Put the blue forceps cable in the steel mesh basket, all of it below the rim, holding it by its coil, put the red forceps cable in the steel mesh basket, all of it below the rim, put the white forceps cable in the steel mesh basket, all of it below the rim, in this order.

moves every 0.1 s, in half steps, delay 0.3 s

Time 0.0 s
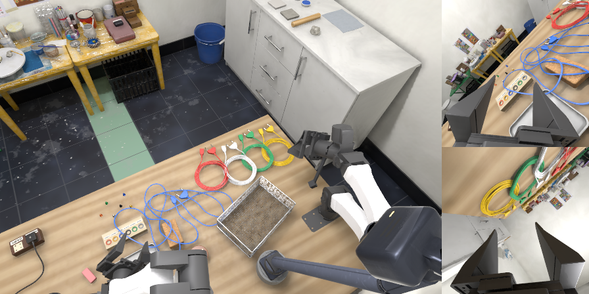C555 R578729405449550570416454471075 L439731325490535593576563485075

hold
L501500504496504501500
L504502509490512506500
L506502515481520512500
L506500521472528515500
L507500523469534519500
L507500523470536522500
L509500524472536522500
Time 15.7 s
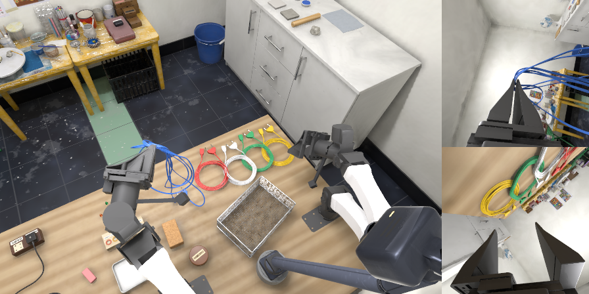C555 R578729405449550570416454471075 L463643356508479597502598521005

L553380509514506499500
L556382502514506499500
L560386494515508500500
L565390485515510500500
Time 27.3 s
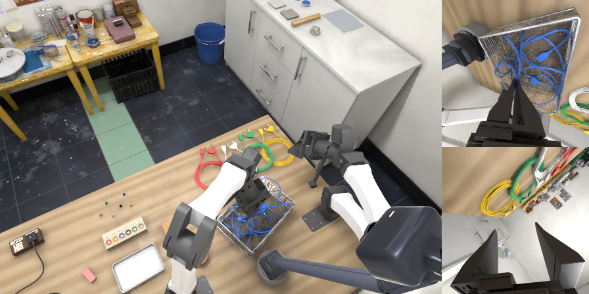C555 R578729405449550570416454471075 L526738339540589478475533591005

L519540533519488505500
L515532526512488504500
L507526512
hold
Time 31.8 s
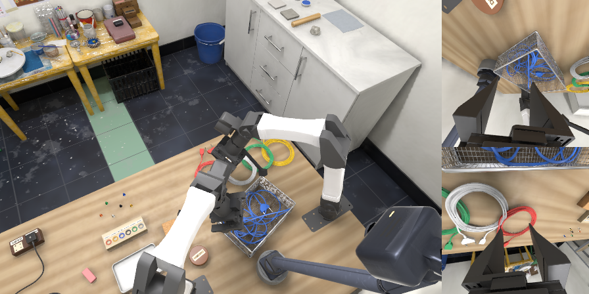C555 R508738383465594502452483414052 L506726331553584491505508600068

R464540484506486472500 L476516488509466473500
R486526491503492481500 L479518489509466475500
L479520489511466474503
L480524488511468474500
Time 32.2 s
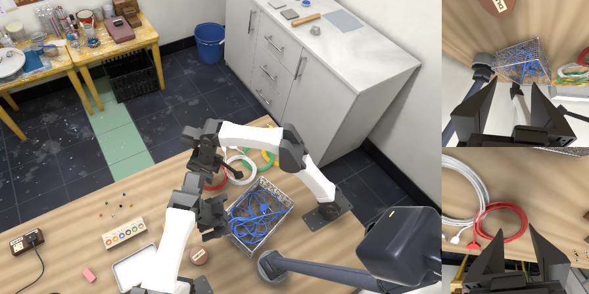C555 R494745379484599503460497409052 L501728328567574507484505599068

L481526490512468476500
L486526492511474479500
L491520495511480483500
L496512495
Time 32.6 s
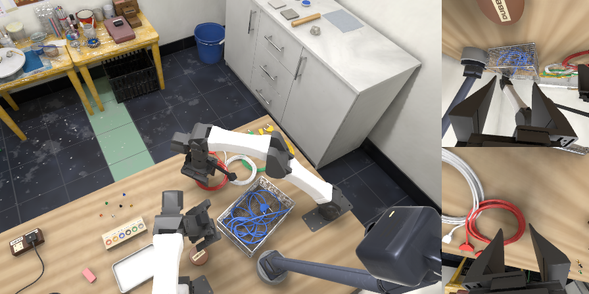C555 R493746378489599503461499408052 L496732327574560530462501593071

hold
hold
hold
R493530494501498497508
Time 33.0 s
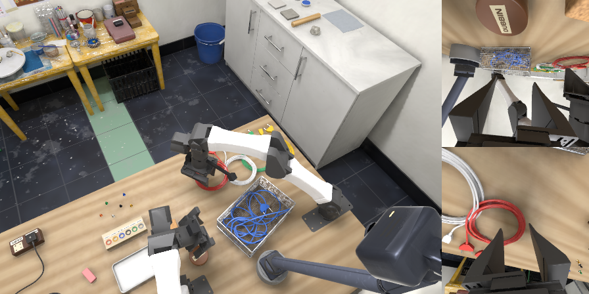C555 R493746378489599503461499408052 L495735326575554539454500589071

R489552489
R489560487
R495556487
R498546490 L503502497501500497500
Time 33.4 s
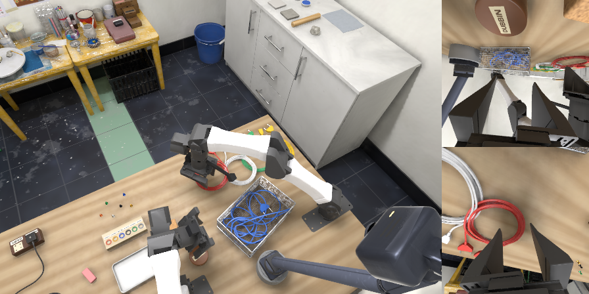C555 R491749377488599503462499408060 L495735326574554539454499589071

R502540493
R502534495
R502534495
R503536497
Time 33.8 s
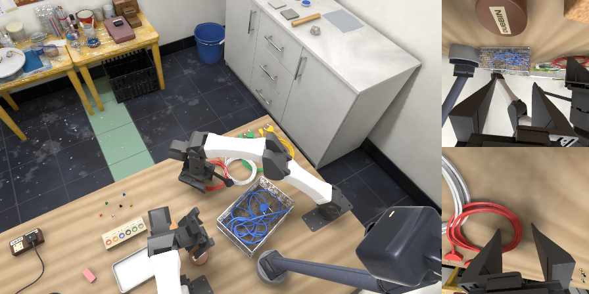C555 R490755376488599503462499408060 L495735326574554539454499589071

R503540497
R502542495500500496460
R503542497500500496460
R501540491497500497460
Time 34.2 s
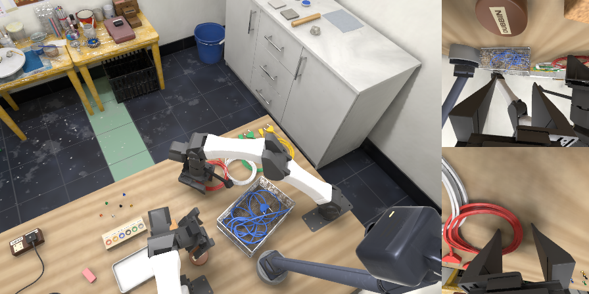C555 R490756376488599504462499407060 L495735326574554539454499589071

R500540485492500497472
hold
hold
R501526487
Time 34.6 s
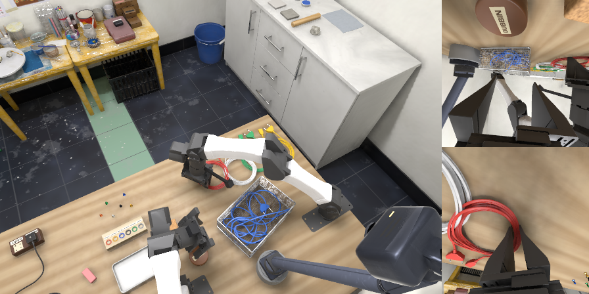C555 R490756377489599507462502407007 L495735326574554539454499589071

R503504490
R506474500494500496500
R508444516
R507448523
R510476520
hold
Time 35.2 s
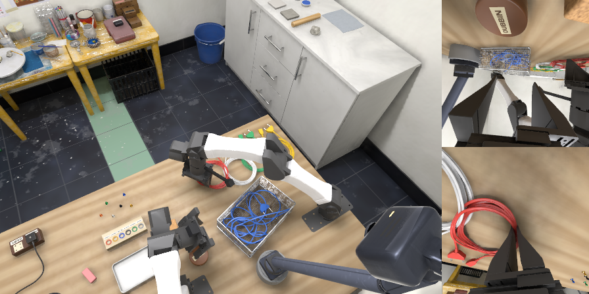C555 R492751378489599506462501407007 L495735326574554539454499589071

R504504505
hold
hold
R504504505492502501507
